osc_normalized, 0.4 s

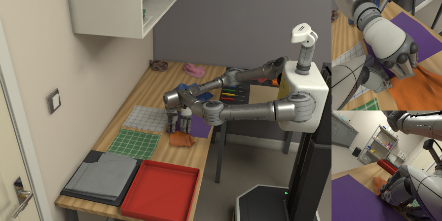R 617 -46 29, 0 45 -89, 0 89 45, 0, tips 17 40 134, 27 52 135, 4 50 135, -11 51 131. L 698 -45 28, -1 42 -91, 0 91 42, 0, tips 17 -43 135, 18 -58 136, 6 -55 135, -11 -52 132. Base. Camera 493 1594 1195, 13 -84 -53, -99 -15 0

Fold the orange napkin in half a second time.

[-0.006, 0.009, 0.251, -0.285, 0.009, 0.001, 1.00, 0.000, 0.000, 0.000, 0.000, 0.000, 0.000, 0.000, 0.000, 0.000, 0.000, 0.000, 0.000, 0.005, 0.011, 0.246, -0.270, -0.006, -0.003, 1.00, 0.000, 0.000, 0.000, 0.000, 0.000, 0.000, 0.000, 0.000, 0.000, 0.000, 0.000, 0.000, 0.000, 0.000, 0.000]
